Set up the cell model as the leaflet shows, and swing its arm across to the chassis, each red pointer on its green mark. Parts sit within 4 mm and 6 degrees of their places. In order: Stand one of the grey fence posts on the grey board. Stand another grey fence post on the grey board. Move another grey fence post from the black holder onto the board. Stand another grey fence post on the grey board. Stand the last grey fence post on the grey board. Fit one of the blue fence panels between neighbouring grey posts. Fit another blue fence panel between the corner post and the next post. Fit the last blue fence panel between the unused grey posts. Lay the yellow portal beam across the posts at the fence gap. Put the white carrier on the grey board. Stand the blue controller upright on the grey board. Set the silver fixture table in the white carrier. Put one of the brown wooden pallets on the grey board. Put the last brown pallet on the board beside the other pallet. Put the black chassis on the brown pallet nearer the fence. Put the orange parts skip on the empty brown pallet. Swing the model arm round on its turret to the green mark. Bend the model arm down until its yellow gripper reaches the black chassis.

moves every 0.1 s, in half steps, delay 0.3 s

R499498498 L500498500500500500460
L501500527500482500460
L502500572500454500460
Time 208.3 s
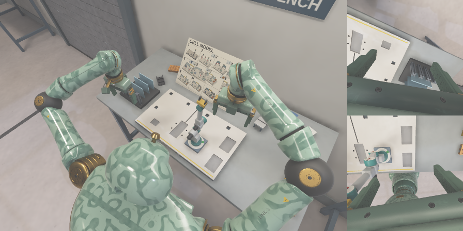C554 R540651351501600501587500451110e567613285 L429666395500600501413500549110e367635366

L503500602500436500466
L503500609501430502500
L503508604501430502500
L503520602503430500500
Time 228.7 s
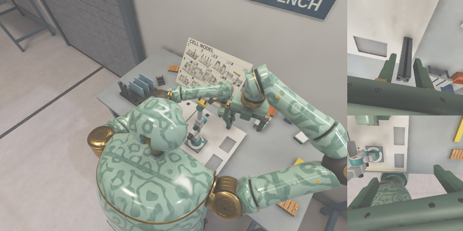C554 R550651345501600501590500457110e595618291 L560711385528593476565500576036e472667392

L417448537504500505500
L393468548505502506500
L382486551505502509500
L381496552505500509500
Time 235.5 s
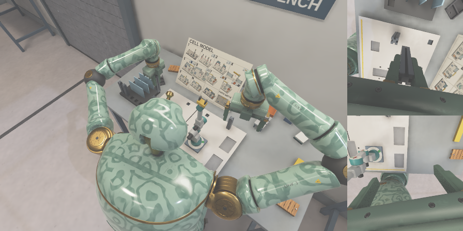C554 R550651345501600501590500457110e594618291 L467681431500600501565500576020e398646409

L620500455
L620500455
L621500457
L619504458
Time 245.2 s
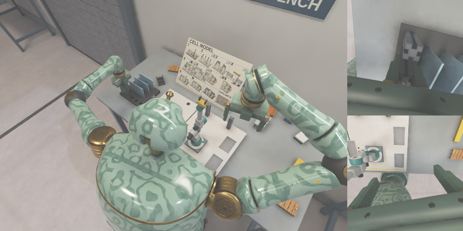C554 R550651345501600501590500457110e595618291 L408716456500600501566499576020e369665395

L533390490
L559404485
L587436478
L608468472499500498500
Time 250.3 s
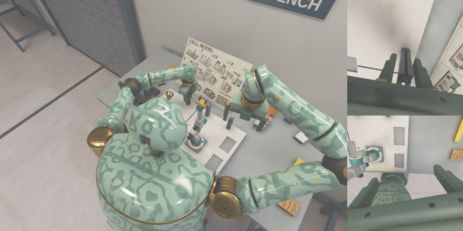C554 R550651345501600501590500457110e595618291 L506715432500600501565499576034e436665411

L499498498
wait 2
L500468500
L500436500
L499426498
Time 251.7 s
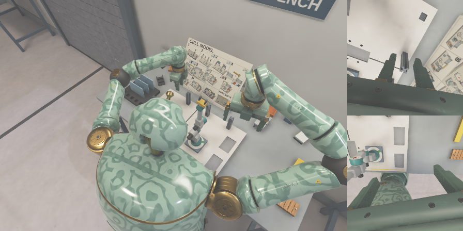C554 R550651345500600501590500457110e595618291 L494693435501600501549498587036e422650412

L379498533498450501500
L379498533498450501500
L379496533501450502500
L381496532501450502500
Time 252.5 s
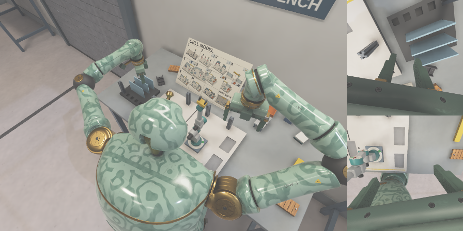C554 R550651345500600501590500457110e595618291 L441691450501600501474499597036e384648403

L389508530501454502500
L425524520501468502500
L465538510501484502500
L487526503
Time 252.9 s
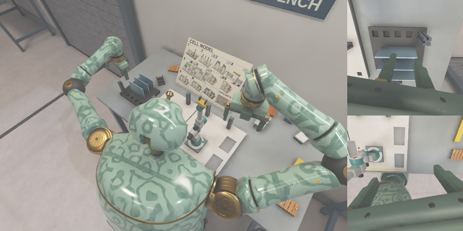C554 R550651345501600501590500457110e595618291 L411691459501600500436500577036e374650398

L497508500
L502500499500500500500
hold
L500498500
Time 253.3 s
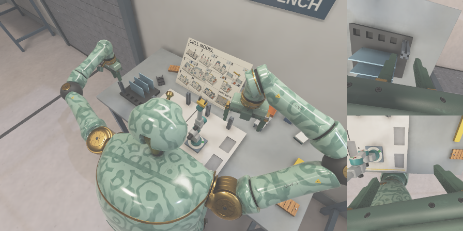C554 R550651345501600501590500457110e595618291 L400697462500600501424500565036e371653396

L500504500
L500532500
L500564500
L501580502500498503500
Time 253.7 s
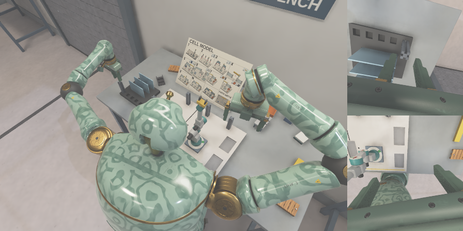C554 R550651345501600501590500457110e595618291 L401697462500600500424500565036e371653396

L501576502
L500550500
L499524498502500499477
L499508498
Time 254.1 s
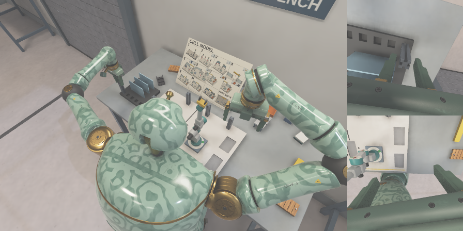C554 R550651345501600501590500457110e595618291 L401709462499600500424500565036e371657396

L499504498
hold
hold
L500460500
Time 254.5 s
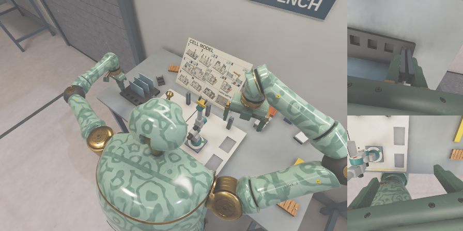C554 R550651345501600501590500457110e595618291 L401716462500600500424499565019e371659396

L500414500500500500504
L503386498
L513378497e519454511
L540388497e531448517
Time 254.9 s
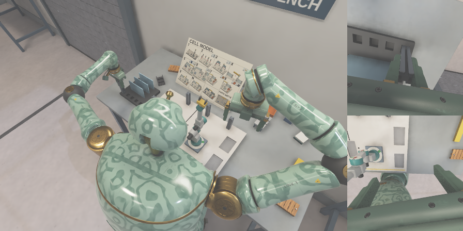C554 R550651346501600501590500457110e595618291 L401710463500600501424499565020e371658396

L571408493e540450519
L600440488
L616474486
L623492486
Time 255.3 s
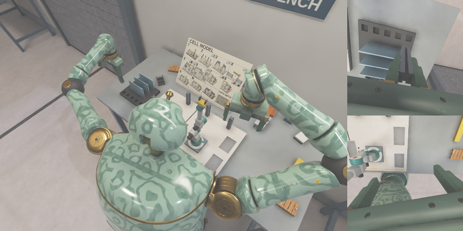C554 R550651345501600501590500457110e595618291 L407686462500600501424499565020e374649398

L625496484
L625498484
L625498484500502497500
L625500484
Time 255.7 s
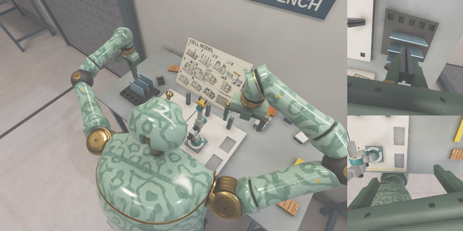C554 R550651345501600501590500457110e595618291 L429681459499600501424499565020e386642403

L623506486
L616526486
L600552488
L566584494
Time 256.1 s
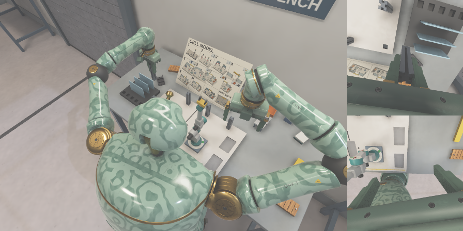C554 R550651345501600501590500457110e595618291 L460681456499600500424500565020e404640409

L533606497
L510594500
L500568500
L496536498
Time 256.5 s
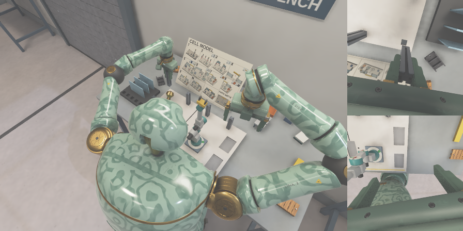C554 R550651345501600501590500457110e595618291 L479696454499600500424499565020e420645411

L497510500
hold
hold
hold
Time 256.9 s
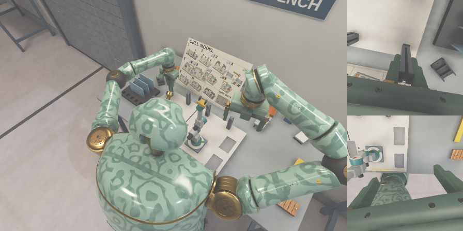C554 R550651345501600501590500457110e595618291 L480708454500600500424500565020e420653413

L497502500
L497508500
L497510500498500501500
L497508500
L498510501
L500510500
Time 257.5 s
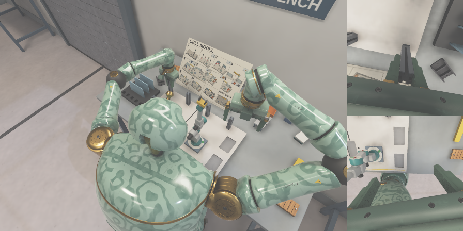C554 R550651345501600501590500457110e595618291 L480709454500600500424500565020e420654413

L499510498
L499510498
L499510498
L500508500
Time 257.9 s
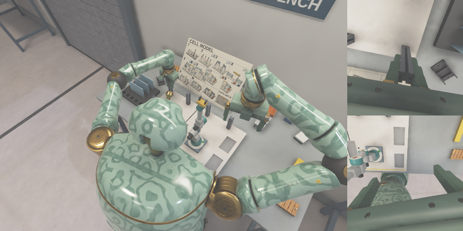C554 R550651345501600501590500457110e595618291 L479711454499600500424500565020e420655413

L500508500
L499510498
hold
L499504498
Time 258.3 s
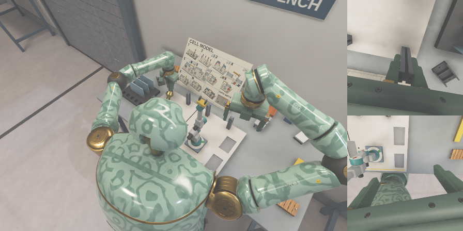C554 R550651345501600501590500457110e595618291 L479714454500600500424500565020e420656413

hold
hold
L499502498500500500516
L499500498
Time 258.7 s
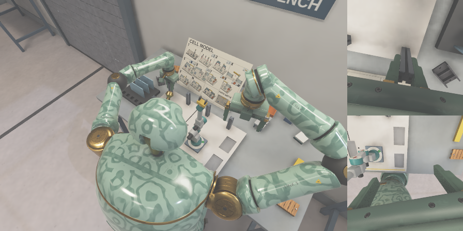C554 R550651345501600501590500457110e595618291 L479715454500600500424500565020e420657413

hold
hold
hold
hold
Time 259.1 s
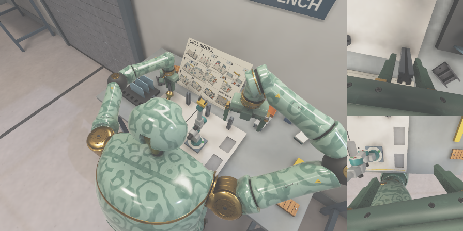C554 R550651345501600501590500457110e595618291 L479715454500600500424500565036e420657413

L500468500
L500436500
L502426499
L497432500500496500490
L477448510501472502500e492464496
L458466520501446502500e482468496
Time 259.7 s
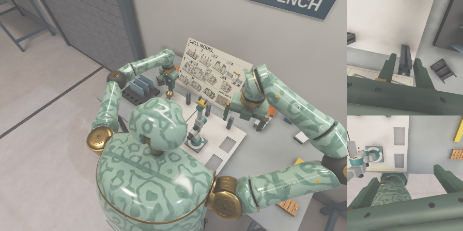C554 R550651345501600501590500457110e595618291 L479708454500600500424500565036e420654413

L447480526500436503500e482476496
L444488529500434503500
L444492529501434502500
L444494529502436503500
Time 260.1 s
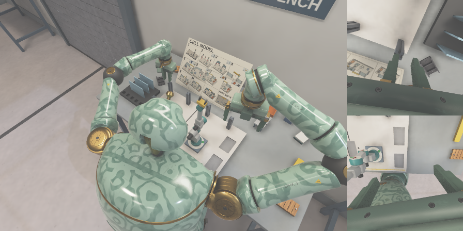C554 R550651345501600501590500457110e595618291 L475697456499600500412499548026e418646412

L441494528501436504500
L442494527500436503500
L444496529501434502500
L444498529501434502500
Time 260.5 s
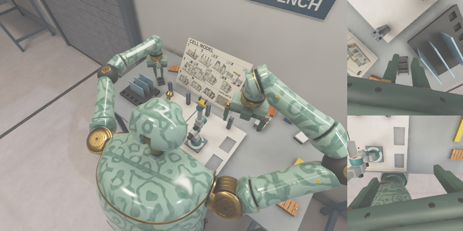C554 R550651345501600501590500457110e595618291 L462695463497600500400497499026e413643411

L442502527500436503500
L448508525500440503500
L467524516500458503500
L486534505500480503500
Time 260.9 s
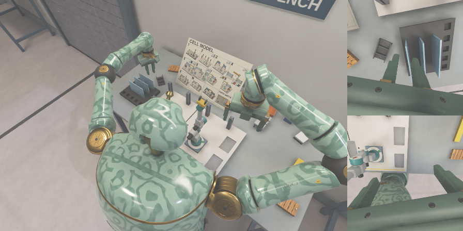C554 R550651345501600501590500457110e595618291 L450694469497600498414496450026e411642411

L496522501501492502500
hold
hold
hold
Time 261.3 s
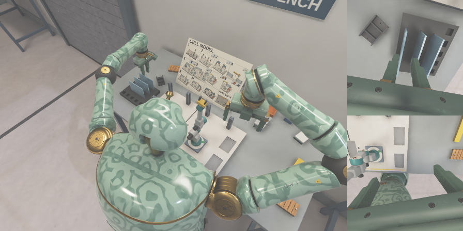C554 R550651345501600501590500457110e595618291 L442699473496600496434494425026e411645411

L495522506500502497500
L490546513
L493554511
L498554504
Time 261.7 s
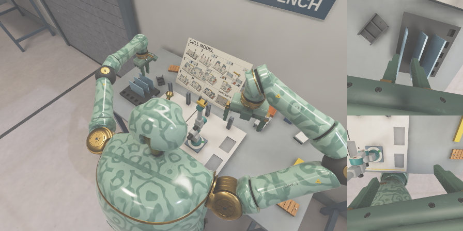C554 R550651345501600501590500457110e595618291 L442700473496600496435494424026e410645411

L500554500
L499552498
L499538498
L500520497500500500474
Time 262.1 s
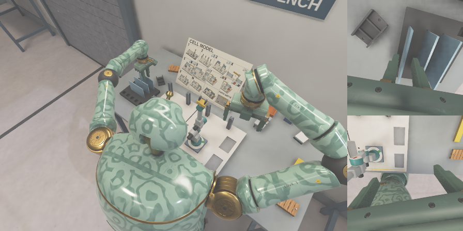C554 R550651345501600501590500457110e595618291 L441712475497600496435495425026e411652412

L500508497
L500504500
hold
hold
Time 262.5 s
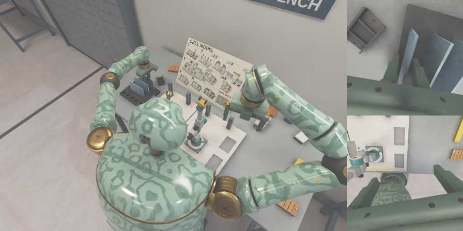C554 R550651345501600501590500457110e595618291 L441720475497600496435495425011e411656412

L501466502502508499500
L501430502502518499500
L503406500502538499500
L502400499503556500500
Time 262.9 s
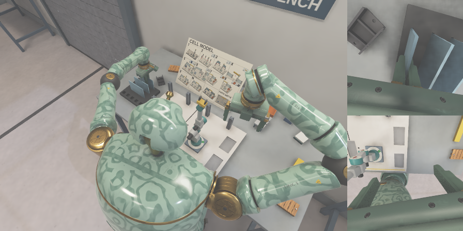C554 R550651345501600501590500457110e595618291 L441721475497600496435495424003e412656413

L505402494503562500500
L512408483502562499500
L526420462502562499500
L540438444503560500500
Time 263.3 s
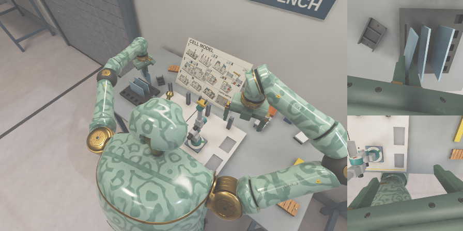C554 R550651345501600501590500457110e595618291 L441703475497600499417496445003e410649412

L547460430502562499500
L552478424500562497500
L554488420500562497500
L557492417500562497500
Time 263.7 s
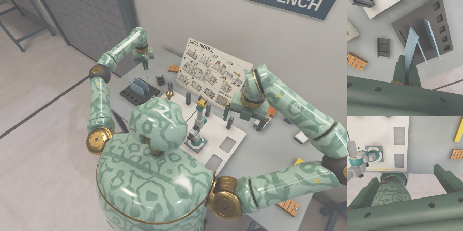C554 R550651345501600501590500457110e595618291 L446685468497600503401497489003e404641409

L557498417499560496500e493496498
L554506423498558497500
L538522445499542498500
L521532471499524498500
